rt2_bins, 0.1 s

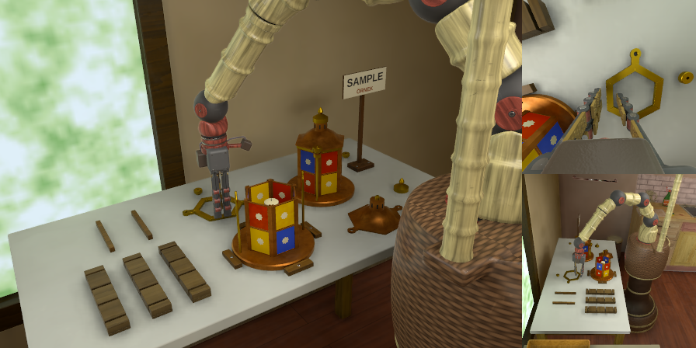R 622 285 817, 1 0 -100, 97 -25 1, 31. Base. Camera -402 743 1444, 78 -45 -43, -52 -86 -5

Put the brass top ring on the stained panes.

0 128 128 126 128 128 128 195 128 128 128
